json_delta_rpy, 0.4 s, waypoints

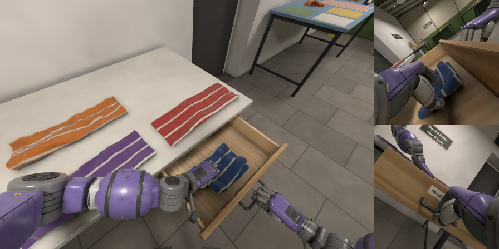R 281 -251 689, 47 40 -78, 60 50 62, 0, tips 15 44 123, 17 53 124, 4 52 123, -12 55 122. L 355 -86 699, 18 -22 -96, -62 73 -28, 40, tips 15 -19 124, 21 -74 125, 4 -75 125, -12 -75 122. Base. Head 0 52. Camera 171 0 1279, 62 0 -79, 0 -100 0

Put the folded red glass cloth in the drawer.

{"right": {"position": {"x": -1.0, "y": -3.1, "z": 3.9}, "rotation": {"roll": -0.1, "pitch": 0.0, "yaw": -0.3}, "thumb": {"thumb_x": 3.8, "thumb_y": 27.8, "thumb_z": -15.1}, "index": {"index_x": 2.5, "index_y": -15.5, "index_z": -7.2}, "middle": {"middle_x": 0.4, "middle_y": -4.9, "middle_z": -2.8}, "ring": {"ring_x": 0.6, "ring_y": -4.2, "ring_z": -1.8}}, "left": {"position": {"x": -0.9, "y": 0.3, "z": 0.5}, "rotation": {"roll": 0.3, "pitch": 0.4, "yaw": 0.0}, "grip": 0.48, "thumb": {"thumb_x": 0.0, "thumb_y": 3.1, "thumb_z": 0.0}, "index": {"index_x": 0.0, "index_y": -3.2, "index_z": 0.0}, "middle": {"middle_x": 0.0, "middle_y": -2.9, "middle_z": 0.0}, "ring": {"ring_x": 0.2, "ring_y": -2.7, "ring_z": 0.0}}, "base": {"forward": 0.1, "left": 0.0, "turn_left": 0.0}, "head": {"pan": 0.0, "tilt": 0.1}}
